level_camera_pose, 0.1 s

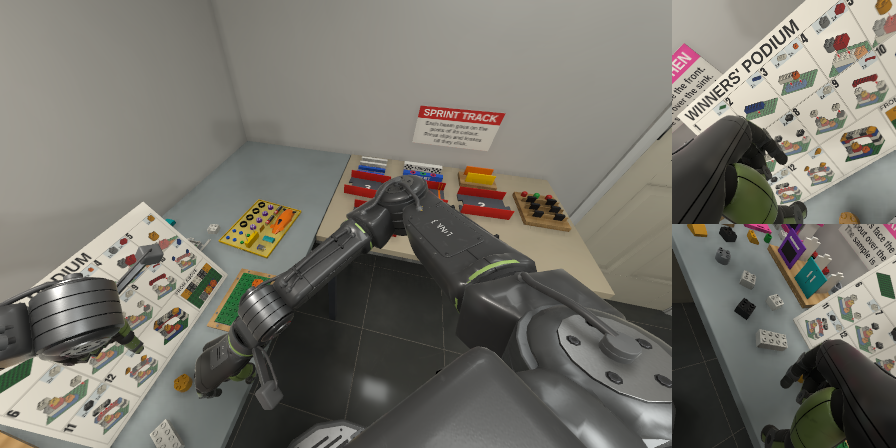R -196 553 124, 0 100 0, -93 0 -36, 27, tips 15 18 124, 15 76 125, 7 44 74, -10 40 66, -21 39 59. L -371 452 165, 0 100 1, 97 0 -25, 27, tips 15 -18 124, 15 -76 125, 6 -44 74, -10 -40 66, -22 -39 60. Base. Camera 1440, 0 70 71, 100 0 0
R451638281500600500407500464027t500500500i500500500m500500500r500500500l500500500 L407613291500600501597500475027t500500500i500500500m500500500r500500500l500500500 B500500500

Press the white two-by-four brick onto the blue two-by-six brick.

R451639281500600500407500464027m500500499 L400613280500600500597500475027
